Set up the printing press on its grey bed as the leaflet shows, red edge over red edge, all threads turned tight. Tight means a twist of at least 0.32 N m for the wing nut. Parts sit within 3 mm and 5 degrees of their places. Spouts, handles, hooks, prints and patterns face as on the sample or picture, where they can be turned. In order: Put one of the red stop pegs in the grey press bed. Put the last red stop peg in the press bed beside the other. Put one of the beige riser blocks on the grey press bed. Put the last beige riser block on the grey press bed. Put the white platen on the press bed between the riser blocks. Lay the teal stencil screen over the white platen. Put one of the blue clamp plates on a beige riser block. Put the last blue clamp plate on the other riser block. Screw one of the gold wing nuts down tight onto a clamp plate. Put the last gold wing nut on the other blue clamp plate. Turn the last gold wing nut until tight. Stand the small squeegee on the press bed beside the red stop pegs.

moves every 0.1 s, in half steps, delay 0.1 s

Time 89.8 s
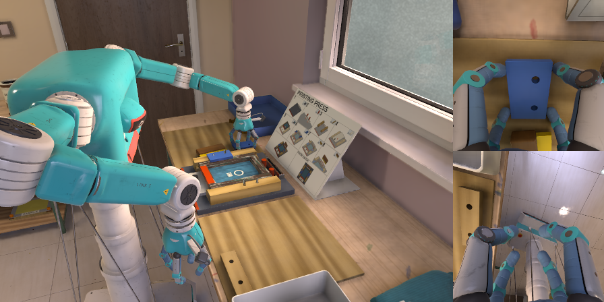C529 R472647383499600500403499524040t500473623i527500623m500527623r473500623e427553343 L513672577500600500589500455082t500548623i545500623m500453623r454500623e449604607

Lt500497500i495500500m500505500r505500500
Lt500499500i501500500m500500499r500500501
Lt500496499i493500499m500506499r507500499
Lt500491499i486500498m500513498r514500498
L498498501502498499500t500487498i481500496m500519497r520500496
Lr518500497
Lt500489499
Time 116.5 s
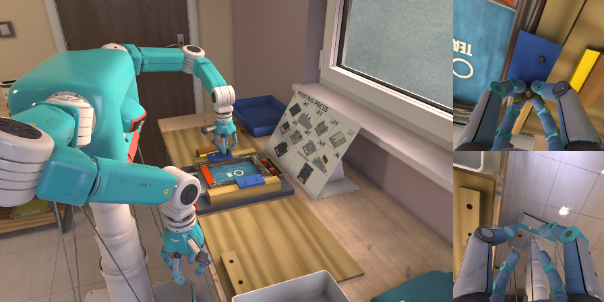C529 R472647383499600500403499524040t500473623i527500623m500527623r473500623e427553343 L494656536500600501401500515016t500515623i515500623m500486623r486500624e462585599

L499482498t500504500i504500500m500495500r497500500
L498472501t500513499i512500500m500486499r488500499
L498460505500496500500t500522498i519500500m500477498r481500499
L500456515500484500500t500528498i525500500m500470498r474500500
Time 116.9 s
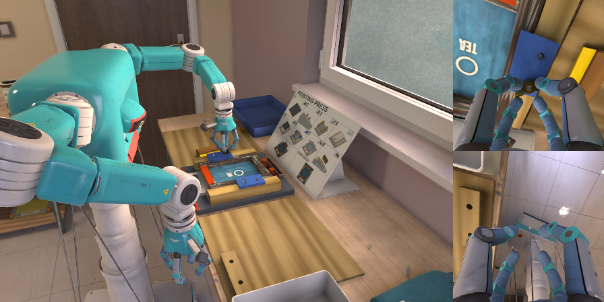C529 R472647383499600500403499524040t500473623i527500623m500527623r473500623e427553343 L494652536500600500401500515034t500524623i522500623m500477623r479500623e462583599

L503470533500464500500t500525500i528500500m500472500r472500500
L506486553500446500500t500523501i529500500m500475501r471500500
L508496570500434500500t500520501i525500500m500479501r475500500
L510498580500426500500
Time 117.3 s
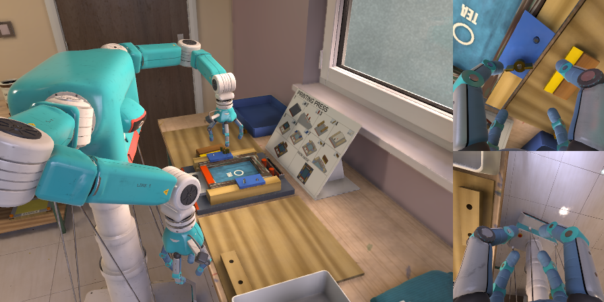C529 R472647383499600500403499524040t500473623i527500623m500527623r473500623e427553343 L495646545500600500401500484100t500557623i555500624m500444623r446500624e459579604

L512500584500422500500r492500499
L511500586502422499500
L512498584502422499500e461486537
L512496584500422500500e465486531
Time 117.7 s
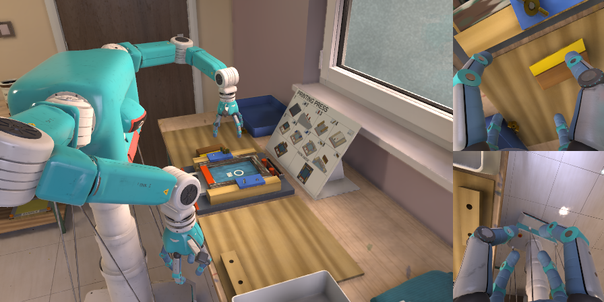C529 R472647383499600500403499524040t500473623i527500623m500527623r473500623e427553343 L498647563500600500427500432119t500566623i566500624m500434623r434500623e450578614

L512496584499422498500e464488529
L510498584501422497500
L510498584502424499500
L512500585500422500500
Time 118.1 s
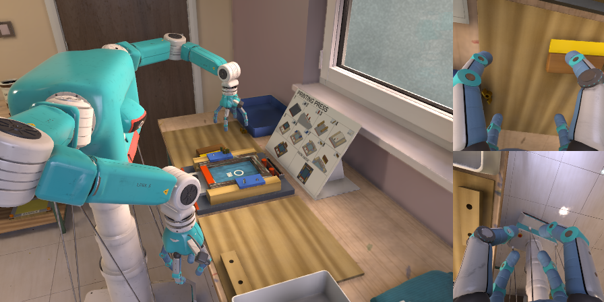C529 R472647383499600500403499524040t500473623i527500623m500527623r473500623e427553343 L500647582501600500477501403119t500567623i566500624m500434623r434500623e442576620

L514510583500422500500
L509524578500426500500
L508544568502434499500
L507556551501448497500
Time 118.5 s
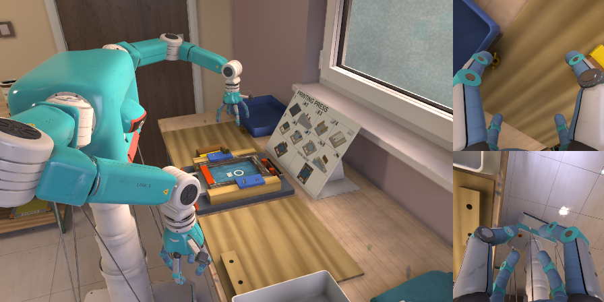C529 R472647383499600500403499524040t500473623i527500623m500527623r473500623e427553343 L503651599500600500534500406119t500567623i566500624m500434623r434500623e437576623

L503546529501466497500
L501526513500484500500
L499510503
hold
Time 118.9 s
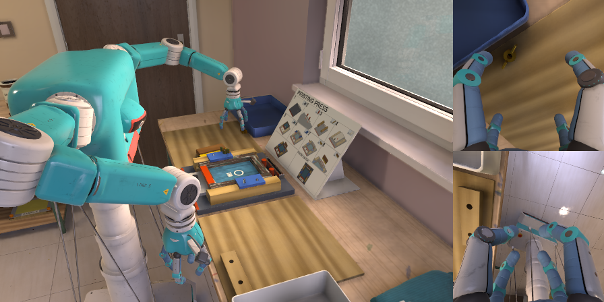C529 R472647383499600500403499524040t500473623i527500623m500527623r473500623e427553343 L504660605501600500554500416119t500567623i566500624m500434623r434500623e437581623

hold
L498506501502500499500
L500514500
L500526500502502499500
L500536500
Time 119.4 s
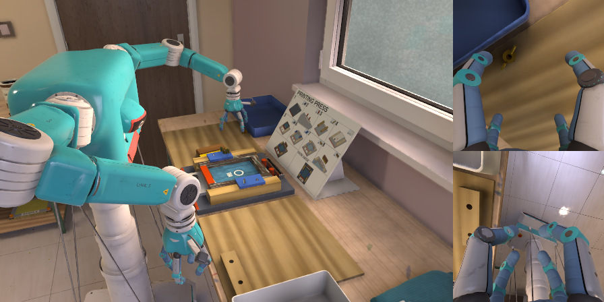C529 R472647383499600500403499524040t500473623i527500623m500527623r473500623e427553343 L504662605501600501554500416119t500567623i566500624m500434623r434500623e438582622

L497540497
L496534495
L491518488
L483504483
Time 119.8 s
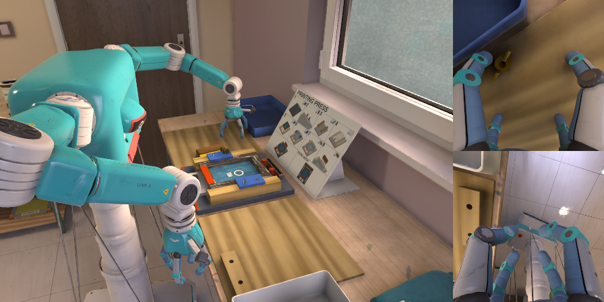C529 R472647383499600500403499524040t500473623i527500623m500527623r473500623e427553343 L504670605501600501553501415119t500567623i566500624m500434623r434500623e439587621

L479498478
L480498478
L484496481
L487494484
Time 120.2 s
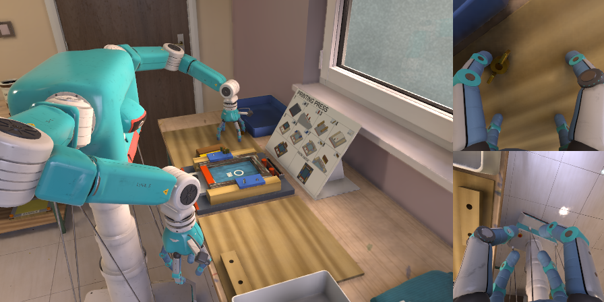C529 R472647383499600500403499524040t500473623i527500623m500527623r473500623e427553343 L500671600501600502553501415119t500567623i566500623m500434623r434500623e437587622

L493482492
L498470501
L501462504
L503464503
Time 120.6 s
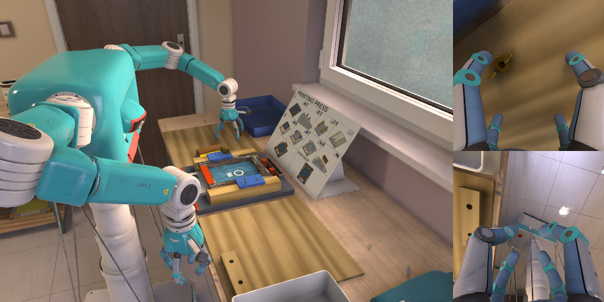C529 R472647383499600500403499524040t500473623i527500623m500527623r473500623e427553343 L499668599501600502553501415119t500567623i566500623m500434623r434500623e436585623

L503476501
hold
L498498501
hold
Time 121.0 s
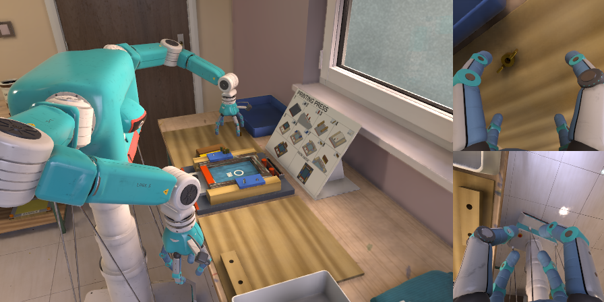C529 R472647383499600500403499524040t500473623i527500623m500527623r473500623e427553343 L499663599501600501553501415119t500567623i566500623m500434623r434500623e436583623

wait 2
L503486501500494500500t500491500i492500500m500508500r509500500
L508478503500486500500t500487500i489500500m500511500r512500500
L516482509500470500500i489500500m500511500r512500500
L522492511500450500500t500494500i489500500m500511500r512500500
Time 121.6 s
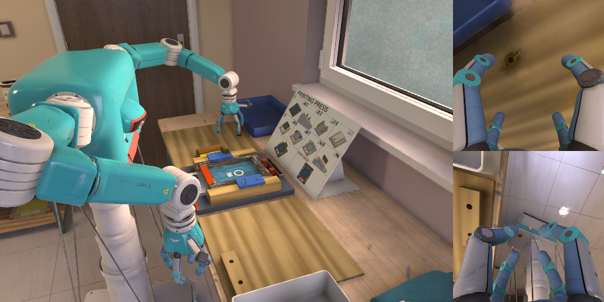C529 R472647383499600500403499524040t500473623i527500623m500527623r473500623e427553343 L500661599501600501557501418105t500559623i560500624m500440624r441500623e436582623

L525496514499436498500t500496500i489500500m500511500r512500500
L527498513501428497500t500496500i489500500m500511500r512500500e519498488
L526500511501432497500t500494500i489500500m500511500r512500500e518504486
L524504512500444500500t500492500i489500500m500511500r511500500e518510486
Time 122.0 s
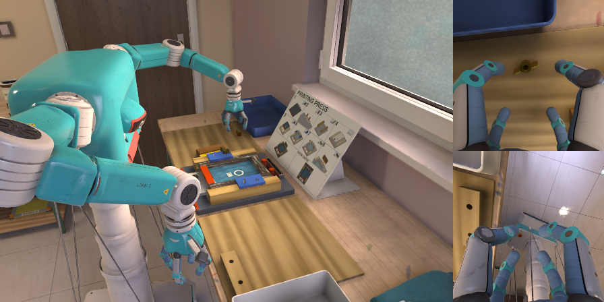C529 R472647383499600500403499524040t500473623i527500623m500527623r473500623e427553343 L505661602501600502587500451085t500552623i547500624m500453624r455500623e439582621

L514512509500464500500t500491500i495500500m500505500r505500500
L509516505500482500500t500491500i495500500m500505500r504500500
L503508503499492498500t500498500
L500502500t500496499i489500498m500511498r511500498
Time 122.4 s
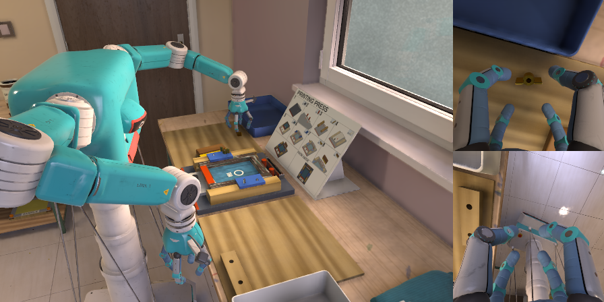C529 R472647383499600500403499524040t500473623i527500623m500527623r473500623e427554343 L509663604501600502598500478066t500541623i538500624m500462624r464500623e442584619

Lt500496500i497500500m500503500r501500500
Lt500495500
Lt500495500i498500500m500502500r501500500
L498502501t500495500i495500500m500505500r505500500
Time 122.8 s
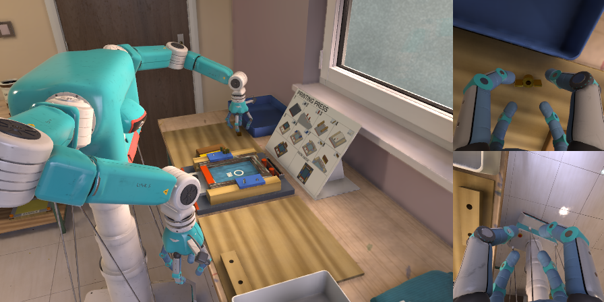C529 R472647383499600500403499524040t500473623i527500623m500527623r473500623e427553343 L510664604501600501598499480056t500537623i533500623m500467623r468500623e442585619

L498508501501502502500t500495500r505500500
L500514500t500495500i495500500m500505500r504500500
L500518500t500495500i495500500m500505500r504500500
L497522499t500495500i495500500m500505500r504500500
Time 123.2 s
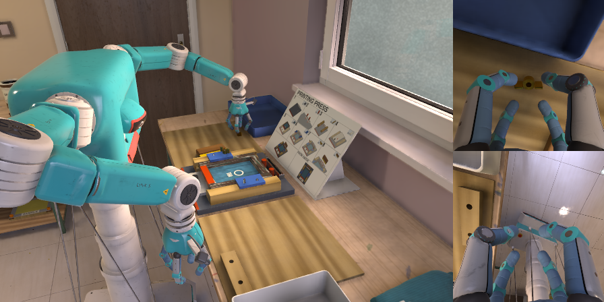C529 R472647383499600500403499524040t500473623i527500623m500527623r473500623e427553343 L510666604500600502598500479045t500531623i528500623m500472623r472500623e443586618

L497520499500502500500t500495500i495500500m500505500r504500500
L500516500t500495500i495500500m500505500r504500500
L500510500t500495500i495500500m500505500r504500500
L498504501t500495500i495500500m500505500r504500500
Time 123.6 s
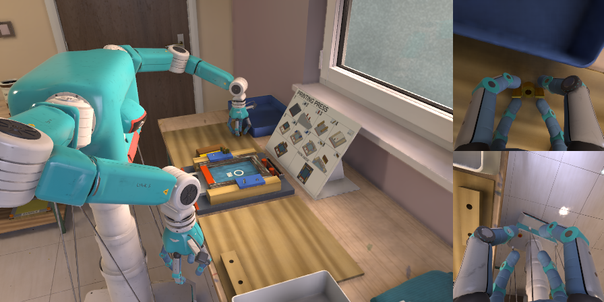C529 R472647383499600500403499524040t500473623i527500623m500527623r473500623e427553343 L510670604500600502598500478033t500524623i522500623m500478623r476500623e444589617

Lt500495500i495500500m500505500r505500500
Lt500495500i494500500m500506500r505500500
Lt500495500i494500500m500506500r505500500
Lt500495500i494500500m500506500r505500500
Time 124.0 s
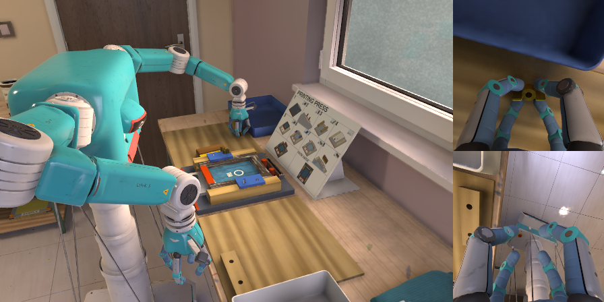C529 R472647383499600500403499524040t500473623i527500623m500527623r473500623e427553343 L509671604500600502598500478021t500518623i517500624m500483624r481500623e444589617

Lt500495500i494500499m500506499r505500500
Lt500498499i496500498m500504498r503500499
Lt500495497i491500495m500510495r508500496
Lt500491494i486500491m500515491r514500492
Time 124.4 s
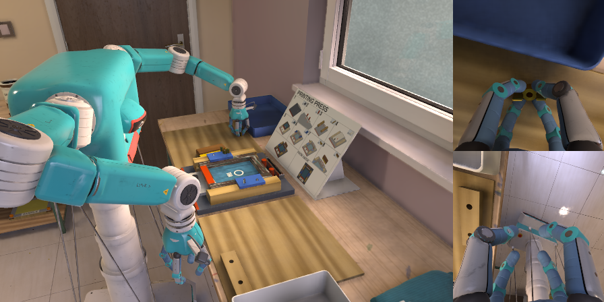C529 R472647383499600500403499524040t500473623i527500623m500527623r473500623e427553343 L510671604500600502598500478016t500515624i513500624m500486624r484500624e444589617

Lt500489494i484500491m500516491r515500491
L499496498i486500492m500514492
L499484498i487500493
L500468496
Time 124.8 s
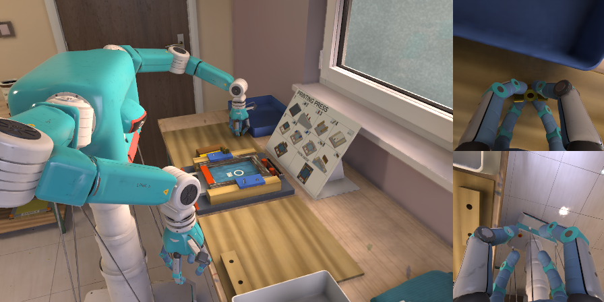C529 R472647383499600500403499524040t500473623i527500623m500527623r473500623e427553343 L509671604500600502598500478013t500515623i512500623m500488623r485500623e444589617

L500444483500496500500
L499422464500492500500
L499412434501486497500
L498418408500482500500
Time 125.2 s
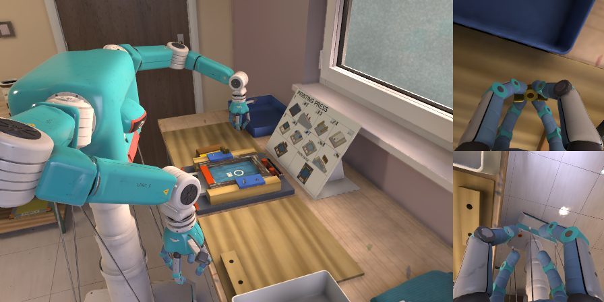C529 R472647383499600500403499524040t500473623i527500623m500527623r473500623e427553343 L510660600500600501598500481013t500515623i512500623m500488623r485500623e443583619

L499440389500480500500
L500466380500478500500
L500484375500476500500
L499494373500478500500
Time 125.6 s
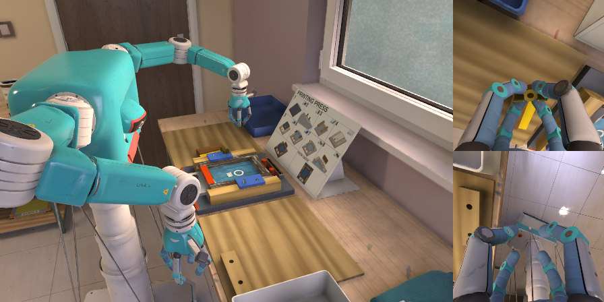C529 R472647383499600500403499524040t500473623i527500623m500527623r473500623e427553343 L510648577501600502600499496013t500515623i512500623m500488623r485500623e449579614

L497498372498478501500
L497498372497476499500
L499498373499476498500i487501493m499513493r515501492
L499498373499478498500i487501493m499513493r515501492
